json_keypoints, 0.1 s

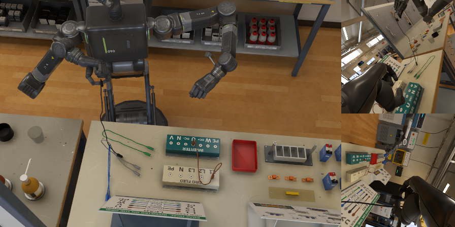R 413 -58 469, 87 24 -43, -23 97 8, 2, tips 18 34 106, 19 56 107, 7 45 63, -10 43 56, -22 42 51. L 357 351 251, 24 -35 -90, -52 74 -43, 10, tips 17 -29 106, 17 -65 108, 6 -43 74, -10 -40 66, -21 -39 60. Base. Camera 1349 124 1716, -53 6 -85, 9 100 1
{"right": {"points": [308.5, -86.3, 520.6, 415.7, -68.1, 468.6, 410.7, -47.2, 470.3], "thumb": [17.6, 34.3, 106.1], "index": [18.6, 56.4, 107.4], "middle": [6.8, 45.2, 62.6], "ring": [-10.4, 43.3, 56.0], "little": [-21.9, 41.7, 51.0]}, "left": {"points": [328.2, 392.8, 360.0, 349.3, 361.9, 245.0, 365.1, 339.4, 257.9], "thumb": [17.2, -28.8, 106.4], "index": [17.5, -65.4, 107.9], "middle": [6.3, -43.2, 74.0], "ring": [-9.8, -39.8, 65.9], "little": [-21.5, -38.9, 59.5]}, "base": [0.0, 0.0, 0.000]}

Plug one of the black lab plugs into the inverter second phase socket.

{"right": {"points": [314.2, -55.5, 489.0, 421.8, -35.6, 438.7, 417.0, -16.3, 440.1], "thumb": [18.2, 41.9, 102.7], "index": [19.8, 49.3, 104.0], "middle": [6.8, 44.5, 63.3], "ring": [-10.6, 43.6, 55.9], "little": [-21.3, 41.3, 51.4]}, "left": {"points": [328.2, 393.0, 360.0, 349.0, 362.3, 244.8, 365.1, 339.4, 258.0], "thumb": [17.2, -28.9, 106.4], "index": [17.9, -65.2, 107.6], "middle": [6.3, -43.3, 74.2], "ring": [-9.9, -39.8, 65.8], "little": [-21.1, -39.4, 59.2]}}
